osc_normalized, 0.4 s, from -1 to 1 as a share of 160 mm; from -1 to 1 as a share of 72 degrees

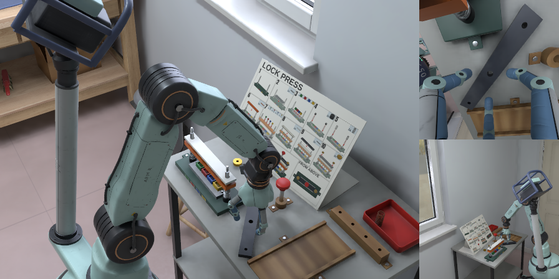R 326 -57 837, -3 3 -100, 70 -71 -4, 71, tips 0 -43 147, 38 22 146, -38 21 147. Base. Camera -353 -783 1990, 45 61 -65, 81 -59 0

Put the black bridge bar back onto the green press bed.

[0.010, 0.004, -0.016, 0.003, 0.000, -0.013, 0.00, 0.000, 0.000, 0.000, 0.000, 0.000, 0.000, 0.000, 0.000, 0.000, 0.000, 0.000, 0.000]
